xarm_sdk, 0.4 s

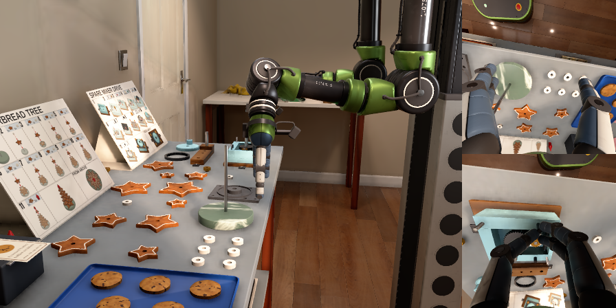R 403 -316 934, 6 9 -99, -5 100 9, 0, tips 0 -8 145, 12 9 147, -12 5 145. L 409 311 982, 0 0 -100, 5 100 0, 126, tips 0 75 145, 12 -74 147, -12 -74 147. Base. Camera 448 1317 1302, 3 -97 -25, -100 -3 1
right.set_servo_cartesian([403.5, -315.6, 934.3, 175.1, 3.8, -177.5])
right.set_gripper_position(0)
right.move_thumb(0.0, -8.0, 145.4)
right.move_index(11.5, 9.1, 146.9)
right.move_middle(-11.5, 5.0, 144.8)
left.set_servo_cartesian([409.0, 310.8, 982.4, -180.0, -0.2, 176.9])
left.set_gripper_position(850)
left.move_thumb(0.0, 75.2, 145.4)
left.move_index(11.5, -74.1, 146.5)
left.move_middle(-11.5, -74.1, 146.5)
base.move(0.0, 0.0, 0.0)

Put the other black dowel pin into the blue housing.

right.set_servo_cartesian([403.8, -316.3, 931.7, 175.0, 3.8, -177.5])
right.move_thumb(0.0, -4.5, 144.0)
right.move_index(11.5, 1.5, 144.0)
right.move_middle(-11.5, 4.5, 144.3)
left.set_servo_cartesian([409.1, 310.8, 982.3, -180.0, -0.2, 176.9])
base.move(0.1, 0.1, 0.0)
